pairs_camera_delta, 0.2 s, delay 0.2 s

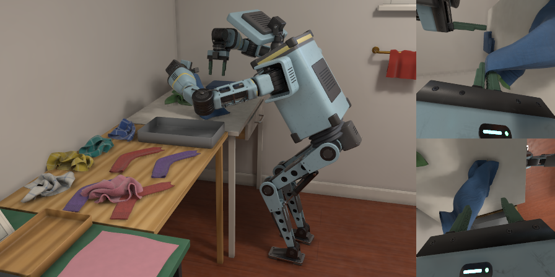R 48 -360 2269, -8 98 16, 91 13 -40, 67. L -86 -355 2244, 39 -4 92, -23 96 14, 6. Base. Camera 1489, -2 -93 -36

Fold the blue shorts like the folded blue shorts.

R: position x=+14 y=-33 z=+24 rotation rx=-3.3 ry=-0.4 rz=+1.4 grip=+11 | L: position x=+0 y=-28 z=-10 rotation rx=+2.4 ry=-1.0 rz=+14.7 grip=-1 | base forward=+0 left=+0 turn_left=+0.0
